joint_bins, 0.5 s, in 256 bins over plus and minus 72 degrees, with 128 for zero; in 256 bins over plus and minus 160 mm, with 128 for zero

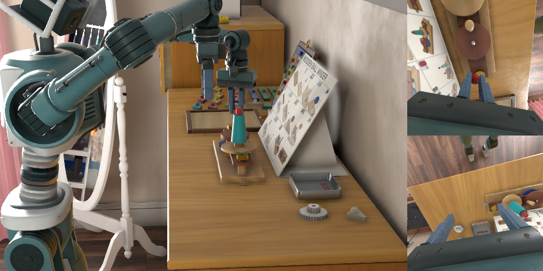R joints 130 32 -102 91 -57 99 -121, 432 -136 1295, 0 -2 -100, 1 100 -2, 98. L joints 113 34 -112 78 -69 86 -75, 540 207 1154, -1 0 -100, -90 43 1, 17. Torso joints 500. Base. Camera 333 -1755 1660, 5 96 -28, 100 -6 -1

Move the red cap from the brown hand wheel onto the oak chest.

117 93 129 89 125 126 124 85 115 142 123 123 119 117 110 0 129 128 128 128
